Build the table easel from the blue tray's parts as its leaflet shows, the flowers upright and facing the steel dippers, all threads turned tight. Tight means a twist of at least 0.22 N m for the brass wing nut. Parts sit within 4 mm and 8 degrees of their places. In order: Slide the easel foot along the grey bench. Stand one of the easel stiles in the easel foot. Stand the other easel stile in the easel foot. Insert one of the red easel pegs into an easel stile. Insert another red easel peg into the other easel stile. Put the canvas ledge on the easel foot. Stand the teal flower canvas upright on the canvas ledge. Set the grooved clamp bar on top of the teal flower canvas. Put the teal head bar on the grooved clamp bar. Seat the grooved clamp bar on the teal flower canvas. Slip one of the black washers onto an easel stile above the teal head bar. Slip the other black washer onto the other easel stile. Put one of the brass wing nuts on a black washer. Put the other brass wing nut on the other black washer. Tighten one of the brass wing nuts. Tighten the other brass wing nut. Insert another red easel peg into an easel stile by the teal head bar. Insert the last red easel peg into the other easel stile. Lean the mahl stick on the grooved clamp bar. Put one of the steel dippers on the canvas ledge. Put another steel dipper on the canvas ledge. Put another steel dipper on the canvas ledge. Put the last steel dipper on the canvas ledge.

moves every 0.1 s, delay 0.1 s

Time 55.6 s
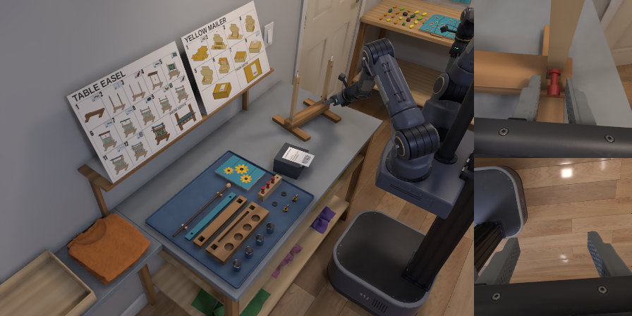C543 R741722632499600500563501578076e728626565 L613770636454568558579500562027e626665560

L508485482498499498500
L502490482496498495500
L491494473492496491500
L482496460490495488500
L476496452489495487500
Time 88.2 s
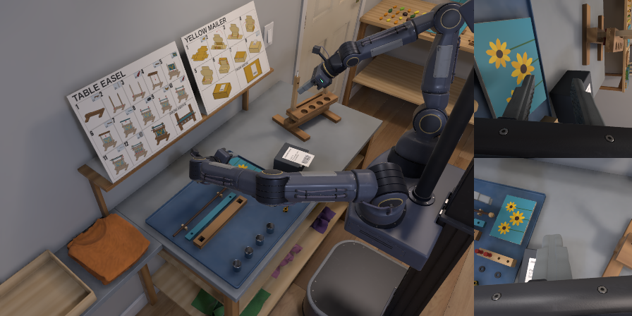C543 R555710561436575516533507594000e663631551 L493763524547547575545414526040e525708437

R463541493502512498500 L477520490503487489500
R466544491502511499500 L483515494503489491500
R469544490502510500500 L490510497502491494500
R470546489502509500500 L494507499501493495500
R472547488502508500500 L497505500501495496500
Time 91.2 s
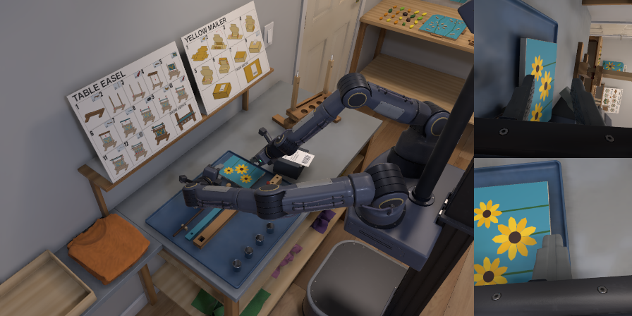C543 R516780543448575542563500578000e595675513 L484772521537536585524407529040e526720436

R501508500
R501507500
R502507500
R502506499
hold
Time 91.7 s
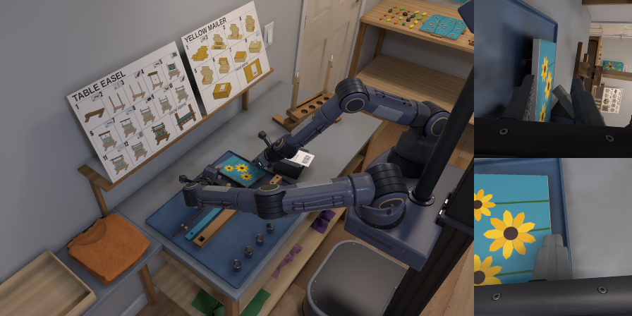C543 R516784543448574542563500578000e594678511 L484772521537536585524407529040e526720436

hold
L504496505496500503500
L507493511492500506500
L508491514490499507500
L508493514490499507500
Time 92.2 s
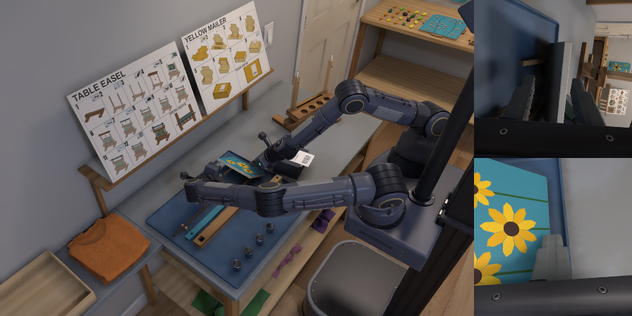C543 R516784543448574542563500578000e594678511 L485771524535544583528411535040e525712435

L509499516493500505500
L510505519496500504500
L510511521
L508510518
L506507511
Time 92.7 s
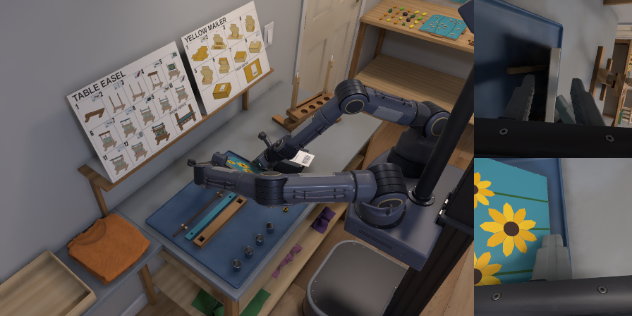C543 R516784543448574542563500578000e594678511 L490773533531553579534416543040e525709440

L502501504
hold
L501499500500500500460
hold
hold
hold
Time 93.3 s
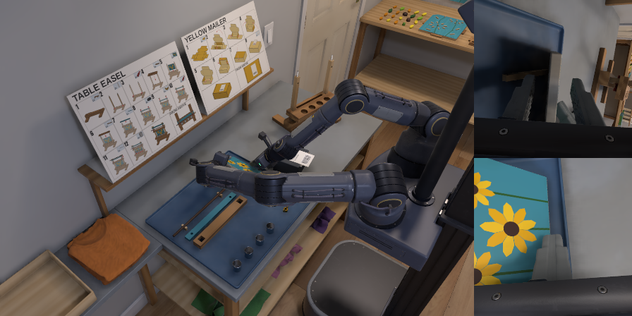C543 R516784543448574542563500578000e594678511 L490774535531553579534416543040e525710441

hold
hold
hold
hold
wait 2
R501484499e504487512 L500492496
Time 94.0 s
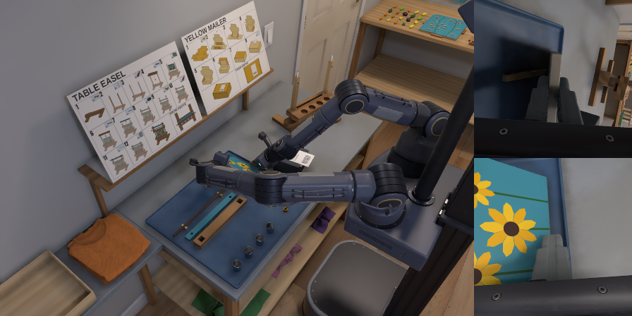C543 R516784543448574542563500578000e594678511 L490774535531553579534416543009e525710441

R501467499500499500540 L498484492
R502455501500500500540 L498474492e500488492
R504454501500500500540 L501467496
R505452503501500501540 L501465499500501500500
R507451503502500502540 L502467501500502501500
